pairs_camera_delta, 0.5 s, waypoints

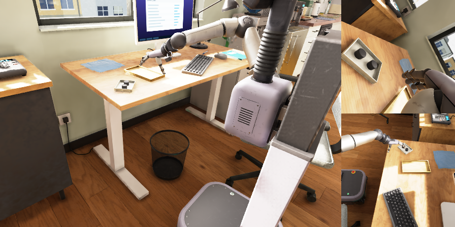R -90 -221 1066, -18 72 67, -90 -39 17, 81, tips 15 -24 97, 19 102 98, 3 104 102, -11 102 97. Camera 1190, 6 -86 -50

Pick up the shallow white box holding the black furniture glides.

position x=-137 y=+59 z=-20 rotation rx=+24.8 ry=-5.9 rz=-19.0 thumb thumb_x=+0 thumb_y=-2 thumb_z=-1 index index_x=+0 index_y=+0 index_z=+0 middle middle_x=+0 middle_y=+0 middle_z=+0 ring ring_x=+0 ring_y=+0 ring_z=+0
